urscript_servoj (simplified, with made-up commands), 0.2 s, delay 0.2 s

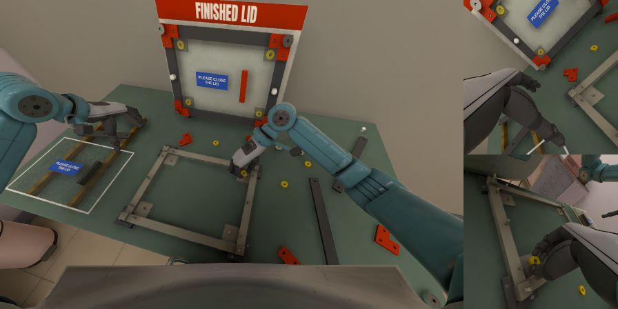R joints 53 22 -50 99 79 -89 -54, 412 -41 37, -1 -1 -100, -39 92 0, 15, tips 15 30 124, 24 59 126, 6 60 125. L joints 35 56 -11 120 58 -83 16, 492 319 141, 0 0 -100, -95 30 0, 96, tips 15 12 123, 21 -106 124, 4 -106 125. Torso joints 257. Base. Head 0 55. Camera 160 0 501, 57 0 -82, 0 -100 0
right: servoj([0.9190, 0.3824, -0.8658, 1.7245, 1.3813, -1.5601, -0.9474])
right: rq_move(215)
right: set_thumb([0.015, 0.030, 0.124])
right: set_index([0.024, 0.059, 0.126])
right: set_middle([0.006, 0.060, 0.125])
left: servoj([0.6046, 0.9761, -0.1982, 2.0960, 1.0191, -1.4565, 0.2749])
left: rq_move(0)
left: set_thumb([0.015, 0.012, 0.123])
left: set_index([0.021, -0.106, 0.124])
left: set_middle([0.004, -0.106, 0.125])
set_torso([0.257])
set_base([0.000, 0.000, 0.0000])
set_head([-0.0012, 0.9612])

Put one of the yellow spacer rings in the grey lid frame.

right: servoj([0.9072, 0.3830, -0.8712, 1.7225, 1.3703, -1.5483, -0.9531])
right: rq_move(255)
right: set_thumb([0.017, 0.035, 0.123])
right: set_index([0.024, 0.055, 0.124])
right: set_middle([0.006, 0.059, 0.124])
set_head([0.0013, 0.9605])
